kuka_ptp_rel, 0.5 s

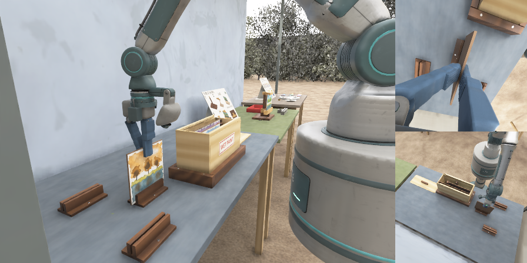R joints 3 41 104 -1 35 -75, 577 -27 144, 0 -1 -100, -95 30 0, 3. Torso joints 273. Base. Camera 315 571 370, 18 -95 -25, -98 -18 -1

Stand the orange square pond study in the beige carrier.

PTP_REL {A1 0.12, A2 -6.77, A3 -0.75, A4 0.10, A5 7.50, A6 -0.24}
GRIP(0.0)
